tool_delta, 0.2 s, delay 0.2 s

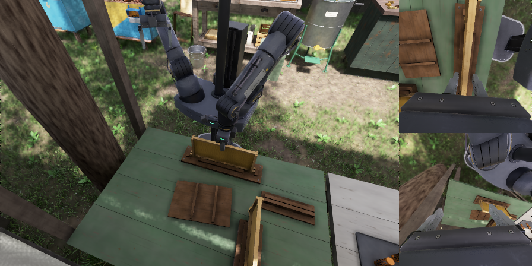R -199 396 885, 2 96 -30, 100 0 7, 110. L 96 685 532, 0 100 0, 33 0 95, 32. Base. Camera 845, -1 75 66, 100 2 0

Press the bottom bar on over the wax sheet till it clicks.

R500500500 L500499496 B500500500
